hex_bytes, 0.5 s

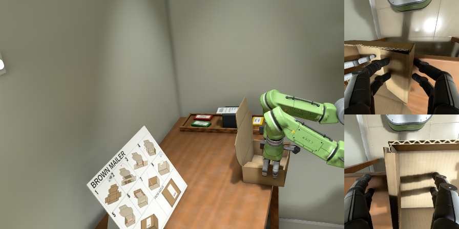R 340 849 1485, -1 100 -1, -35 -2 -94, 126, tips 18 -74 147, 18 74 147, -18 74 147, -18 -74 146. L 291 795 1287, -1 95 32, -38 30 -88, 51, tips 19 33 146, 18 -34 147, -18 -33 147, -18 33 146. Base. Camera 1638, -4 38 92, 99 12 0

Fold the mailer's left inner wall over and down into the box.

8017FC8008008008001318008008008008008008008008008008008008007E786C47A7788269AC80080080080080E7FE800800800800800800800800800
